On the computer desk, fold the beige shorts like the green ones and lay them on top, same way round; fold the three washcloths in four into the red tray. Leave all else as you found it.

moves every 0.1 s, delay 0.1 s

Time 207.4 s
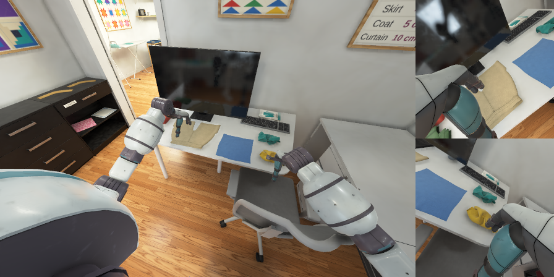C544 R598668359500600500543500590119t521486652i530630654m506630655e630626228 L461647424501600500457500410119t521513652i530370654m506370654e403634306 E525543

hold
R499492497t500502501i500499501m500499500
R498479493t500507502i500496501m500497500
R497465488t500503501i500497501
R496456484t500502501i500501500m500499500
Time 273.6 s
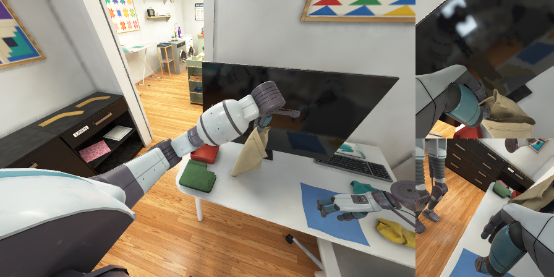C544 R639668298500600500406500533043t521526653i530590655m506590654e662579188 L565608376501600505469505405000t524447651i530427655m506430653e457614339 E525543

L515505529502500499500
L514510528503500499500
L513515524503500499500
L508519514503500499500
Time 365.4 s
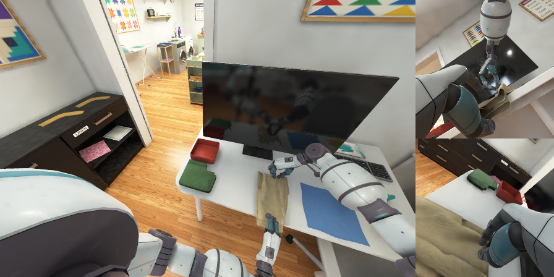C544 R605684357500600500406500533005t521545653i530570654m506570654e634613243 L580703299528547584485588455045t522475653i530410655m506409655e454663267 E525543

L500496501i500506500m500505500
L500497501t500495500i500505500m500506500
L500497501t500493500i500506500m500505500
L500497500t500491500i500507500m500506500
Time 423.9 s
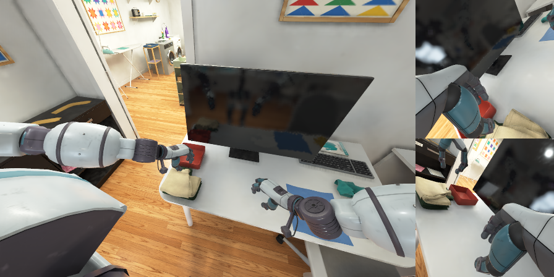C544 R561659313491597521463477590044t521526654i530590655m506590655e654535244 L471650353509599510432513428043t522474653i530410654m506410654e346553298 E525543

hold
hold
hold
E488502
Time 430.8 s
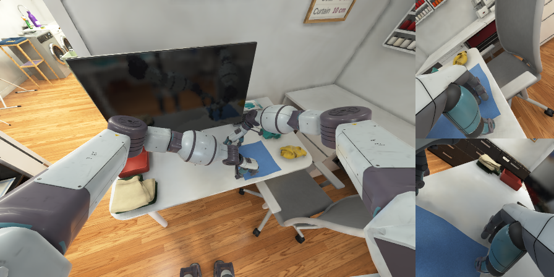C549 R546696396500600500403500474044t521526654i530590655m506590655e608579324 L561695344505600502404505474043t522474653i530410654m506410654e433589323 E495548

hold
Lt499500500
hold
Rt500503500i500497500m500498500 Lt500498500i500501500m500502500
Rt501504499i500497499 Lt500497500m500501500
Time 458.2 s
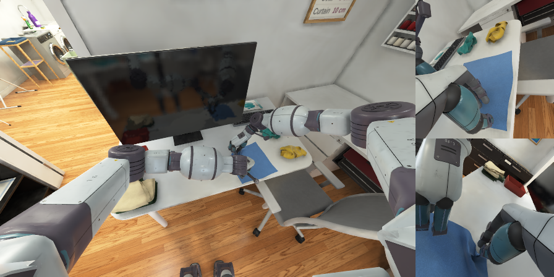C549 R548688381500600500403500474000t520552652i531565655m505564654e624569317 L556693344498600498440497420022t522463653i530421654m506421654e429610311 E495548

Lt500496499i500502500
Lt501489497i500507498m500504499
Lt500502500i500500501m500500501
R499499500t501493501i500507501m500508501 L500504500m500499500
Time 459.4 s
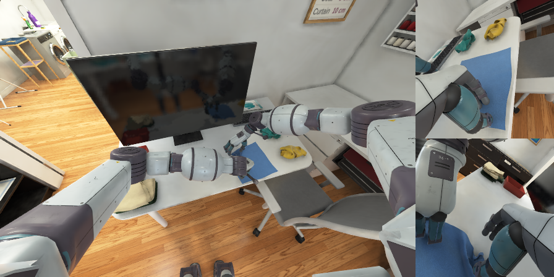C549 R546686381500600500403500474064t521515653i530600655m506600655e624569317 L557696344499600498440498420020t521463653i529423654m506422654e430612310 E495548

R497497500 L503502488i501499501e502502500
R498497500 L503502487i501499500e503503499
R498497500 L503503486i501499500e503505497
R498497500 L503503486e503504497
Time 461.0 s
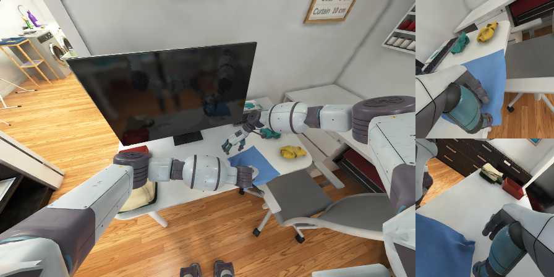C549 R543683380500600500403500474064t521515653i530600655m506600655e623566318 L560696332499600498440498420021t521463653i530422655m506421654e431616307 E495548

hold
hold
hold
hold
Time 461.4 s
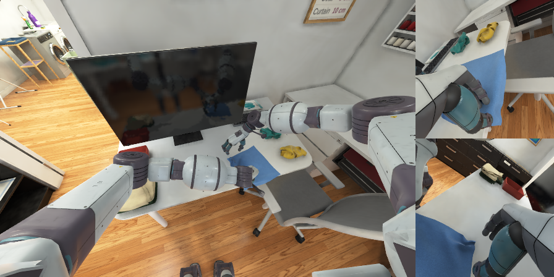C549 R543683380500600500403500474064t521515653i530600655m506600655e623566318 L560696332499600498440498420021t521463653i530422655m506421654e431616307 E495548

hold
Li500499500
Rt500501500 L499501499501500500500t500502500i500497499m500498500
R500501499500499500500 L498497497503500498500
R500503497i500499500m500499500 L497492495506500496500t500502500i500496500m500498500
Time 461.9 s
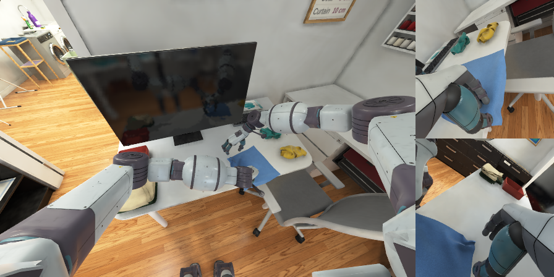C549 R543683380500600500404500473063t522516653i530600655m506600655e623566318 L560696331500600500440500420024t521464653i530420654m506420654e430616306 E495548

R499503496500498500500t500501500 L496487493508500494500t500504500i500495500m500496500e484505492
R499504495500498500500 L494488491510500492500t500503500i500498500m500497500e480508488
R499504495500498500500t500506499i500496499m500498499 L493492489512500491500t500506500i500496500m500494500e478514482
R500505495500498500500t500502500i500498500m500498500 L491498487513500491500t500502500i500499500m500498500e477519476
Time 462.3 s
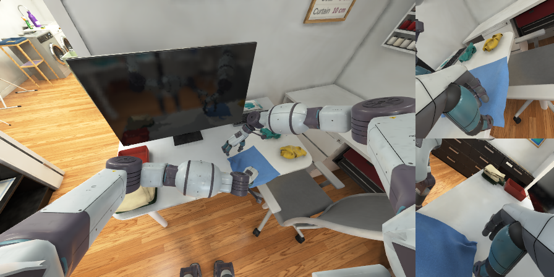C549 R543685379500600500404500471061t522518653i530598655m506599655e623567318 L558691329510599513441517421031t521468653i530416654m506416654e422620302 E495548

R500504496t500505500i500496500m500498500 L491501485513500490500t501505500i500496500m500496500e477522472
R500503497500499500500t500499500i500500501 L490502485513500490500t501502500i500498500m500499500
R499504497500499500500 L489504482513500490500t500505500i500495500m500495500
R499504497500498500500t500499500i500501500 L489504483513500490500t500502500i500498500m500498500
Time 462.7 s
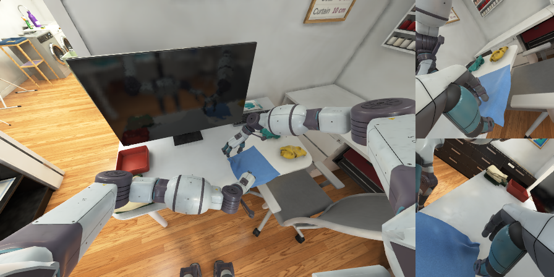C549 R543686377500600500405500469057t522520653i530596655m506597654e623568318 L555691323523592531445538426039t521472653i530412654m506412655e413628290 E495548

R499503497 L490504484514500490500t500505500i500496500m500495500
R500503497 L493505486514500490500t500502500i500498500m500498500e486519468
R500504497500499500500 L496507488513500490500t500505500i500495500m500495500
R500505497 L497508491513500490500t500502500i500498500m500499500
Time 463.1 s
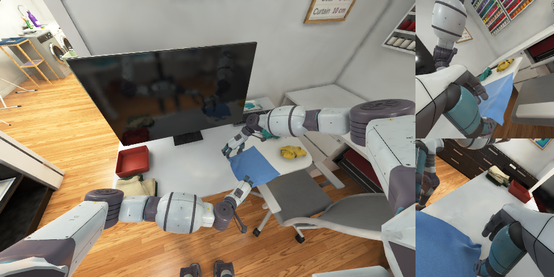C549 R543687376500600501405500468057t522520653i530597655m506597654e623568318 L552692318535581547451558435047t521476653i530408654m506408655e407636277 E495548

R500506497500499500500 L498511493513500490500t500505500i500496500m500496500
R500506497 L499514493513501490500t500502500i500499500m500499500
R500505497500499500500 L499516495513500491500t500505500i500495500m500495500
R499504497 L499516496511500492500t500501500i500498500m500498500
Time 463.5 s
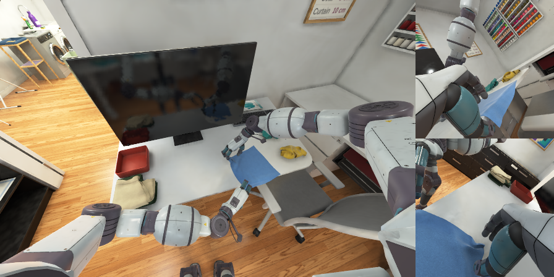C549 R543690375500600501406500466057t522520653i530597655m506597654e623570317 L552696317545566560460575447054t521479653i530405654m506405655e407642267 E495548

R499504497 L499514497509500493500t500504500i500495500m500495500
R500503498 L500510499506500495500t500504500
L500506499503500497500
hold
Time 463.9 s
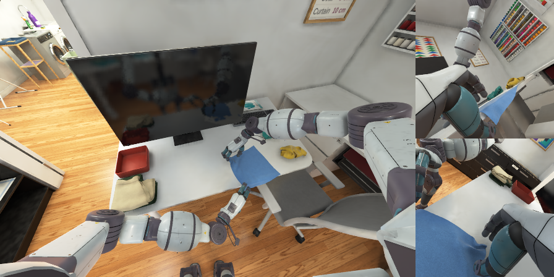C549 R543691374500600501406500466057t522520653i530597655m506597654e623570317 L552699316549557566466582454063t521484653i530400654m506400655e410645264 E495548

hold
L500500500500500501500
hold
hold
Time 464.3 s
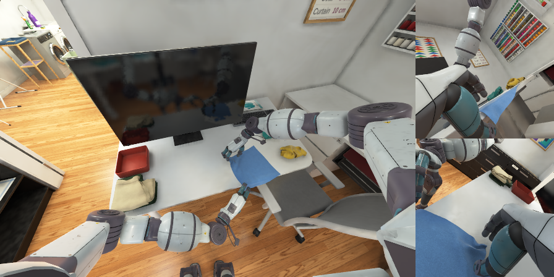C549 R543691374500600501406500466057t522520653i530597655m506597654e623570317 L552700316549557566465582455064t521484653i530400654m506400655e410645264 E495548

L496501501500502500500
L493502503500504500500
R500501500 L491503506500505500500
R499502500 L492503507500507500500e491487515
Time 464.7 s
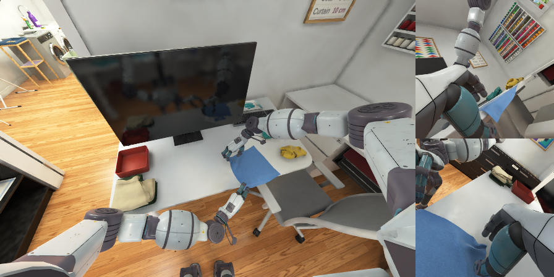C549 R543691374500600501406500466057t522520653i530597655m506597654e623570317 L550700317552557564463582456064t521484653i530400654m506400655e407643266 E495548

R500503500 L492503509500508500500e491485518
R500503501 L493502512500509500500
R500505500 L495503512499509500500
R500505499 L497502515500509500500
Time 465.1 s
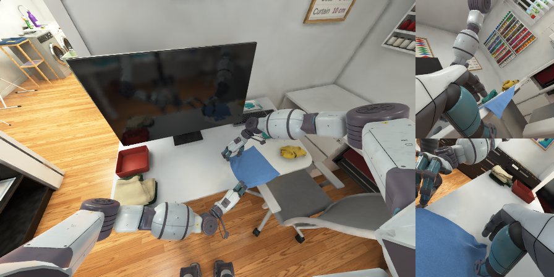C549 R543692374500600500406500466057t522520653i530597655m506597654e622572317 L547701321559557557459582461064t521484653i530400654m506400655e404637274 E495548

R500505500 L502501517500508500500
R500506500 L508501520500508500500
R500507500 L515500519499507500500
R501507500e496501503 L519501516499505500500
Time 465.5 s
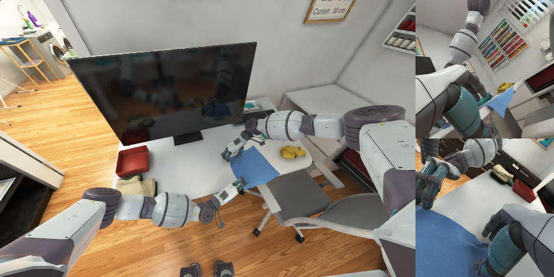C549 R543694374500600500406500466057t522520653i530597655m506597654e622573317 L550702328565557550455582466064t521484653i530400654m506400655e407632282 E495548

R500506500e496501503 L521500510500503500500
R500505500 L520500507
R500503500 L517499505
R500503500 L514500503
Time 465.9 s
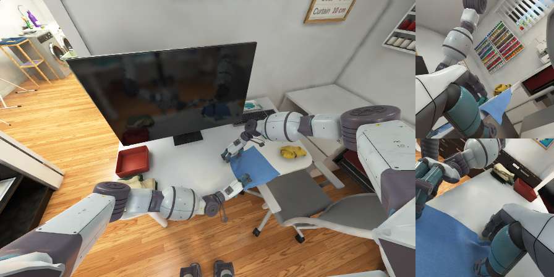C549 R543697374500600501406500466057t522520653i530597655m506597654e620574318 L558702332566557549454582467064t521484653i530400654m506400655e414633285 E495548

L508500502
L503500501
Rt499500500
hold
L500500500t501497500i500502500m500502500
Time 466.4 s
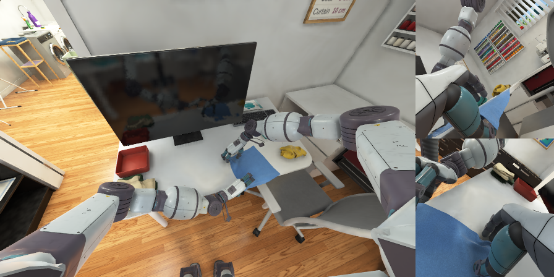C549 R543697374500600501406500466057t522520653i530596655m506597654e620574318 L561702332566557549454582467064t521484653i530400654m506400655e416634285 E495548

L500500498t501496500m500501500
R501502500500499500500 L500500495t501488499i500506500m500504499
Ri501500500 L499500493t500497500i500502500m500503500
L499500493t500497500i500505500m500505500e497500500
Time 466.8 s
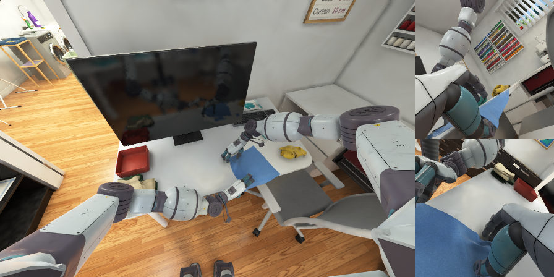C549 R543697374500600501406500465057t521520653i530597655m506597654e620574318 L561702330566557549454582467052t522476653i530404654m506403654e415634284 E495548

L499499494t500499500i500504500m500505500e497499501
L500499494t500497500i500505500m500505500
Rt499500500 L499499496i500505500m500505500
L499499496t500497500i500505500m500505500
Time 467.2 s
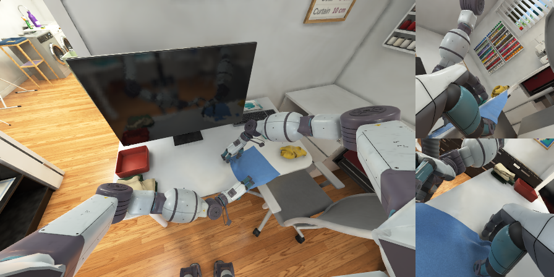C549 R543697374500600501406500465057t521520653i530597655m506597654e620574318 L560701327566557549454582467046t522475653i530409654m506409654e414634284 E495548

Ri500500499 L500499497t500497500i500504500m500505500
R500502500 L501499497t500497500i500504500m500505500
L501499498t500497500i500504500m500505500
Ri499500500 L500500498t499495500i500504500m500505500
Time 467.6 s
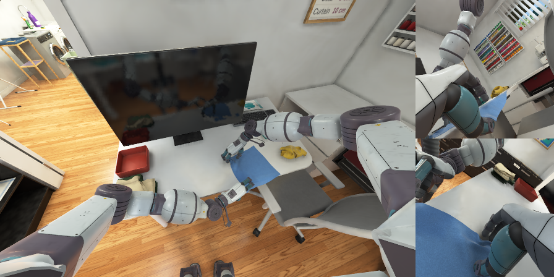C549 R543697374500600501406501465057t521520653i530596654m506597654e620574318 L560701326566557549454582467037t522472653i530415654m506415654e414634283 E495548

L500500498t499493500i500504500m500505500
Ri500500501m500499500 Lt500496500i500504500m500505500
Rt500499500 Lt500496500i500504500m500505500
Lt500497500i500504500m500505500
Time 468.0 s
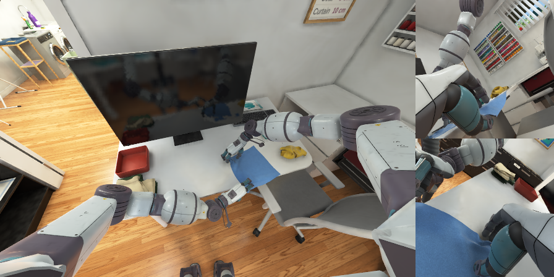C549 R543697374500600501406501465056t521520653i530596655m506596654e620574318 L560701326566557549454582467026t521467653i530420654m506421654e414634283 E495548

Lt500496500i500504500m500505500
Lt500496500i500505500m500505500
Lt500496500i500505500m500505500
Lt500496500i500505500m500506500
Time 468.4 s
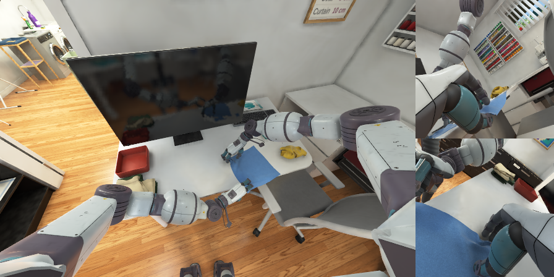C549 R543697374500600501406500465056t521519653i530596655m506596654e620574318 L560701326566557549454582467016t521462653i530425655m506426655e414634283 E495548

Lt500496500i500505500m500506499
Lt500496500i500505500m500502499
L500502500t500496500i500505500
Ri500501500 Lt500496500i500505500
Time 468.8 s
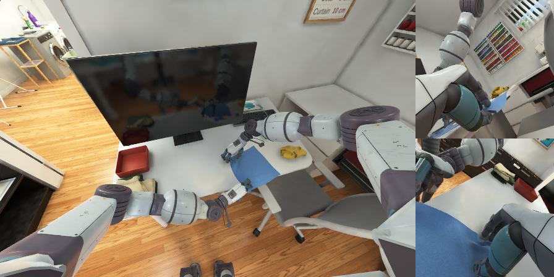C549 R543697374500600501406500465056t521519653i530596655m506596654e620574318 L560701326566557549454582467008t522457653i530431655m505426655e414634283 E495548

Rt499500500 Lt500496500i500505500
Lt500496500i500506500
Lt500496500i500506499
Lt500496500
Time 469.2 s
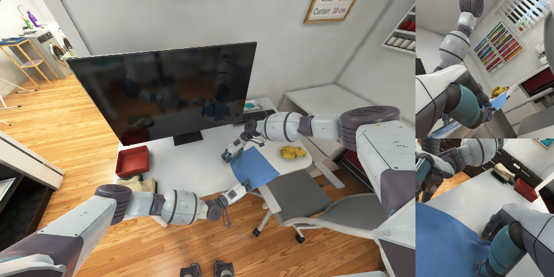C549 R543697374500600501406500465056t521519653i530596655m506596654e620574318 L560701326566557549454582467003t522454654i530436655m505426655e414634283 E495548

Lt500494500
Ri499501500 Lt500496499
Lt502483494i499513495m501508497
Lt504470487i498523490m501513495
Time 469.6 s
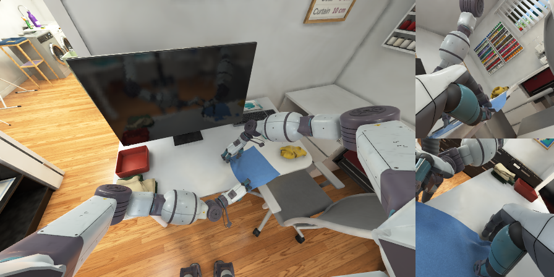C549 R543697374500600501406500465056t521519653i529596655m506596654e620574318 L560701326566557549454582467001t521452654i530436655m505426655e414634283 E495548

Ri500501500 Lt505464484i498527488m501515494
Lt505467485i498525488
Rt500500501 Lt505474488i498522490m501510495
Lt506478491i499519492m501508496
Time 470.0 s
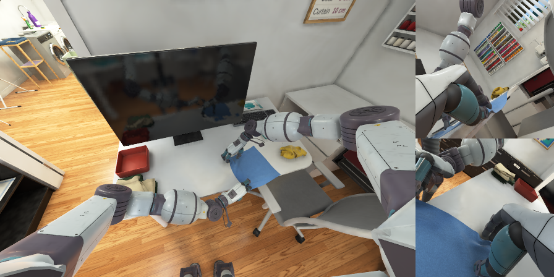C549 R543697374500600501406500465056t521519653i529597654m506596654e620574318 L560700326566556549454583468000t518447652i530437655m506430654e414634283 E495548

Ri501500500 Lt505483494i499516494m500506498
Lt505488496i500513495m500505498
Lt506492498i503510497m500504499
Rt500500499 Lt505496499i501506498m500502499
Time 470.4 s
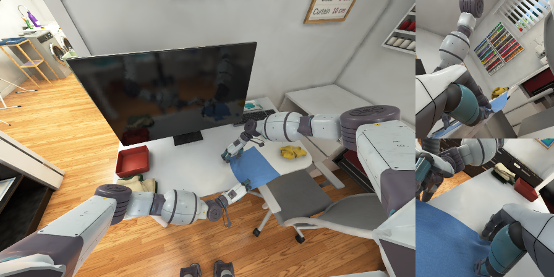C549 R543697374501600501406501465056t521520654i530597655m506596654e620574318 L560700326566556549454583468000t517449652i530438655m506429654e414634283 E495548

hold
hold
Rt501500500
Rt500502500i500498500m500498500
Ri500499500m500499500
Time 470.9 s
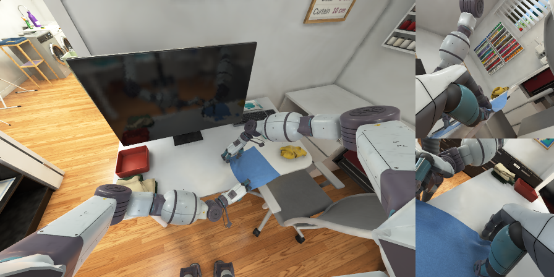C549 R543697374500600501406500465055t521520653i530596654m506595654e620574318 L560700326566556549454583467000t517450653i530438655m506429654e413634283 E495548

Rt501511499i499494499m500497499
Rt502524496i499485498m500493498
Rt503535491i499478495m500488497
R500502500t503530492i500480496m500488498
Rt501517495m500490498
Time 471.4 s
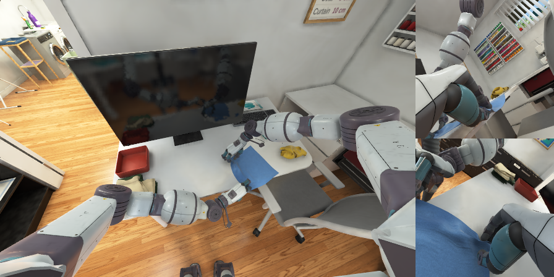C549 R543697374500600501406500465008t524551646i529575650m506584652e620574318 L560700325566556549454583467000t517450653i530438655m506429654e413634283 E495548

Rt497478507i501511504m500504503
Rt497480507i500511504m500505503
Rt498476506i500512504
Rt499489502
